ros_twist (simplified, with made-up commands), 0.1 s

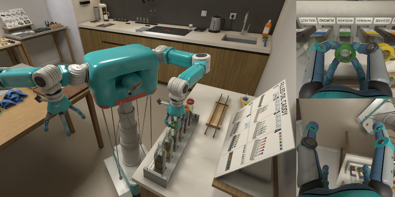R 332 -392 1140, 0 0 -100, 0 100 0, 126, tips 0 -73 123, 72 0 123, 0 72 123, -72 0 123. L 485 63 1038, 0 0 -100, -97 25 0, 37, tips 0 24 123, 25 0 123, 0 -26 123, -25 0 123. Base. Camera 974 -358 1627, -72 40 -57, 50 87 -2

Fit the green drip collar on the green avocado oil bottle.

right_twist: {linear: {x: 0.000, y: 0.000, z: 0.000}, angular: {x: 0.00, y: 0.00, z: 0.00}}
right_gripper: {position: 0.126}
right_thumb: {thumb_x: 0.000, thumb_y: 0.000, thumb_z: 0.000}
right_index: {index_x: 0.000, index_y: 0.000, index_z: 0.000}
right_middle: {middle_x: 0.000, middle_y: 0.000, middle_z: 0.000}
right_ring: {ring_x: 0.000, ring_y: 0.000, ring_z: 0.000}
left_twist: {linear: {x: 0.004, y: 0.006, z: 0.009}, angular: {x: 0.00, y: 0.00, z: 0.00}}
left_gripper: {position: 0.023}
left_thumb: {thumb_x: 0.000, thumb_y: 0.040, thumb_z: 0.020}
left_index: {index_x: 0.070, index_y: 0.000, index_z: 0.020}
left_middle: {middle_x: -0.010, middle_y: -0.070, middle_z: 0.020}
left_ring: {ring_x: -0.060, ring_y: 0.000, ring_z: 0.020}
cmd_vel: {linear: {x: 0.000, y: 0.000}, angular: {z: 0.00}}
